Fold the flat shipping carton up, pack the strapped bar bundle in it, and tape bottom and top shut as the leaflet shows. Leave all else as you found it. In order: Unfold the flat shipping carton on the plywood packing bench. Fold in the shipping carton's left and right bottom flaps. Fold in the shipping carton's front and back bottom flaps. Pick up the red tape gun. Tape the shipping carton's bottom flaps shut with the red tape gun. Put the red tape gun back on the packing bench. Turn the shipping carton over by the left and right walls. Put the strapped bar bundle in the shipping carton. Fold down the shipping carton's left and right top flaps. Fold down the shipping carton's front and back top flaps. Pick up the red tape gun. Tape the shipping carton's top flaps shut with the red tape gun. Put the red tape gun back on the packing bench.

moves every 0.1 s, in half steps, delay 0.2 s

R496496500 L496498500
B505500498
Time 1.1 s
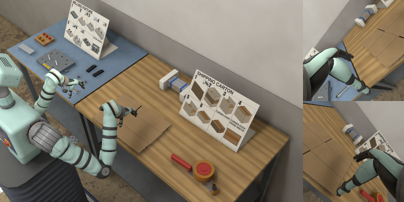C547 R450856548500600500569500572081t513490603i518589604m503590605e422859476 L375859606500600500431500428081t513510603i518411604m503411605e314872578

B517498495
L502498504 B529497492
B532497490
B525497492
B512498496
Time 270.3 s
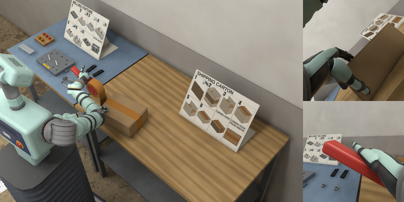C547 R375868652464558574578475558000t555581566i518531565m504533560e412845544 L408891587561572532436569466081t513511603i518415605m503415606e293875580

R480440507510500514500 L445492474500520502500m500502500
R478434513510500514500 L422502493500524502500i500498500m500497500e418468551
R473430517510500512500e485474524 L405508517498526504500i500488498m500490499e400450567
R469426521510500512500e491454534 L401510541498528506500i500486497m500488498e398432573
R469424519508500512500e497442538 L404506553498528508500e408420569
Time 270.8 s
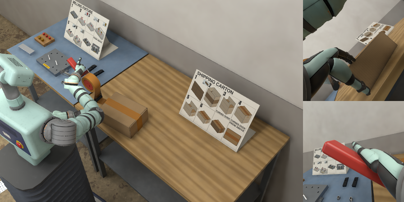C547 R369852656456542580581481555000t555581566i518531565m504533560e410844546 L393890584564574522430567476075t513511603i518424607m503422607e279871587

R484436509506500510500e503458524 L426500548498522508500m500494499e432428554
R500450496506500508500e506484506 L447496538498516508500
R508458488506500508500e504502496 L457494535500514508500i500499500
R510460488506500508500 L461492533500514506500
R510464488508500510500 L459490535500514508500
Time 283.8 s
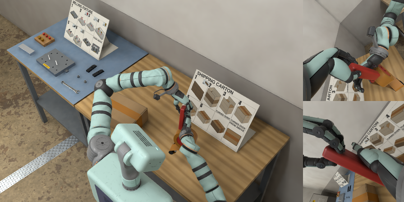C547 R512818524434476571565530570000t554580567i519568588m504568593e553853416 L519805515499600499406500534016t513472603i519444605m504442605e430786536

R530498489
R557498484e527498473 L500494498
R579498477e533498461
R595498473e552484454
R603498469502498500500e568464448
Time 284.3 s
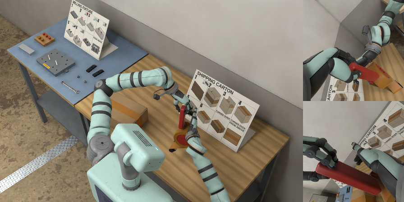C547 R522818522434476571565530570000t554580567i519568588m504570593e557853413 L518805515499600499406500534016t513472603i519444605m504443605e430785536

R597498457510492494500e578446437 L500494492500492500500
R586500443518488487500e579434425 L500494490500484500500
R574502428518488487500 L509494484500476500500
R563504416514490490500 L519494479500468500500
R551506408510492492500 L531496473500464500500
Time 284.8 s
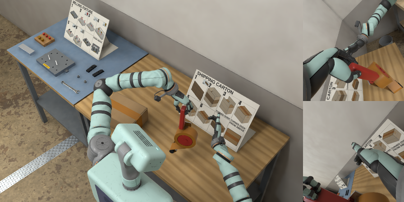C547 R547819511428474565562520576000t554581567i519568588m504570593e574842396 L519805514499600499403499526016t513472603i519444605m504443605e429785536

R545510403506494494500 L543496469500462498500
R541512403504496496500 L557500464500464498500
R539514405 L565506462500464500500
R539516405498500502500 L571516462502464500500
R537518405496502504500 L577526463502464498500
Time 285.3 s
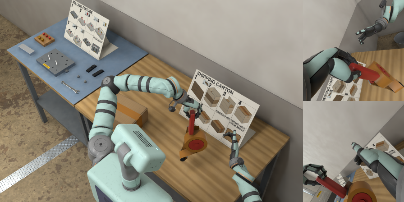C547 R561822485424474560559511580000t554581567i519568588m504570593e583831370 L531806506499600499400499492016t513472603i519444605m504443605e439779534

R537518405494502506500 L579534465500464498500
R537518407492504508500 L579538469500464498500
R537518413490506510500 L579540473502464496500t504477489
R535514421488508510500e478452439 L577544477502464496500
R530512435488508510500e480458451 L571544480502464498500
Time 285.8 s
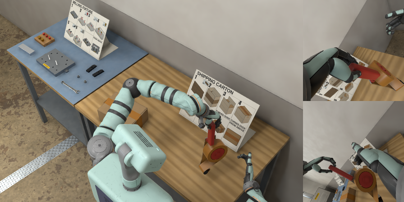C547 R573827460428474564562519576000t554581567i519568588m504570593e580819346 L553816497498600499409498459016t514472603i519444605m504443605e464775525

R522508451490506508500 L565542480500466498500
R509502472494504506500 L559538482500466498500
R498498492 L550532486502466498500
L542524489502466498500
L532516491502468498500
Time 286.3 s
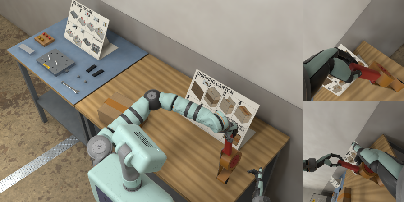C547 R580830446434475571564530570000t554581567i519568588m504570593e575807334 L572829491498600499428498431016t514472603i519444605m504443605e486779509

L516506495502480498500
hold
hold
L494494502500500498500
hold
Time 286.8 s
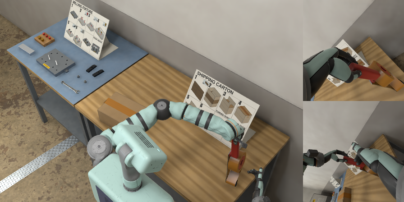C547 R580830446434475571564530571000t554581567i519568588m504570593e575807334 L579832490499600500442499419016t515472603i519444605m504443605e495781498

hold
L496494500
R496498502 L494492502
L492492502
hold
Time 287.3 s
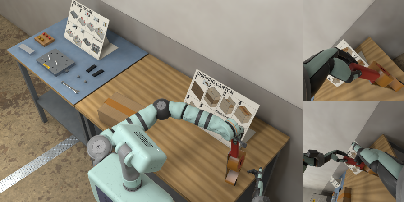C547 R580830446434475571564530571000t554581567i519568588m504570593e575808334 L579832490499600499442499419016t515472603i519444605m504443605e495781498

hold
hold
L502500498500486500500
L506508498500472500500
R496496498 L502516498500474498500
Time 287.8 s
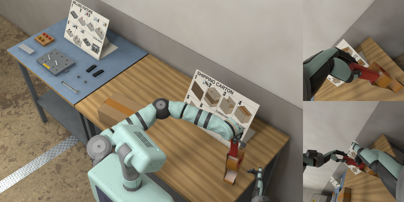C547 R580830447434475571564530571000t554581567i519568588m504570593e576808334 L578832490499600499443499418016t515472603i519444605m504443605e494781499

L494522502502482498500
L482522507502490498500
L468516513
L443510524
L421508533t502477489i498520492
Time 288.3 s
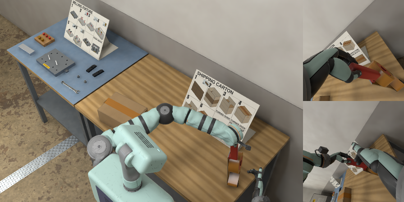C547 R580830447434475571564530571000t554581567i519568588m504570593e576808334 L578839491500600500458500409016t515472603i519444605m504443605e497784494

L409510537
L407516537
L411526535
L413536533
L415544529
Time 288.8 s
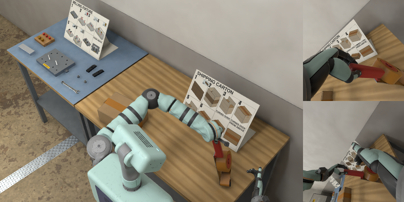C547 R579830447434475571564530571000t554581567i519568588m504570593e576808334 L557843501501600500458500409016t515472602i518443605m503443605e484780512

L419552527
L423558525500500504500
L425564526t501478490m501509496
L429568522
L433570520
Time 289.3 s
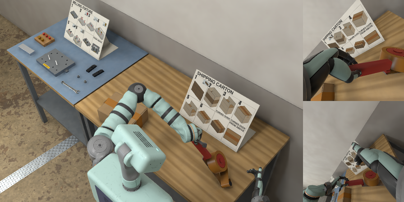C547 R580830447434475571564530571000t554581567i519568588m504570593e576808334 L535857509500600499458499409016t515471602i518443605m503443605e468783525

L439574518
L445580516
L453584514t499478490
L460586511
L466588509
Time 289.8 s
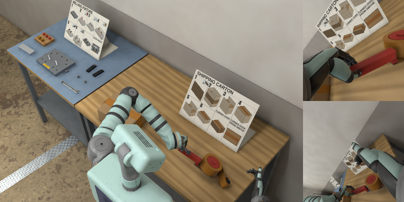C547 R579830447434475571564530571000t554581567i519568588m504570593e576808334 L519879514500600499458499409016t515471602i518443605m504443605e458795532

L472586507
L480570505e500550494
L488550502i499518494e506534492
L494526500
Lt502475488m500508497
